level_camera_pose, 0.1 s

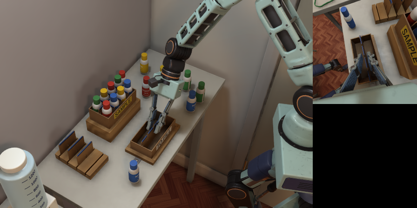R 22 1082 890, -26 86 -44, -86 0 50, 18. Camera 1153, 2 74 68, 100 -3 0
R505770472474586456414500550018

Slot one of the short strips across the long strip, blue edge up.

R505764472475586456414500550018
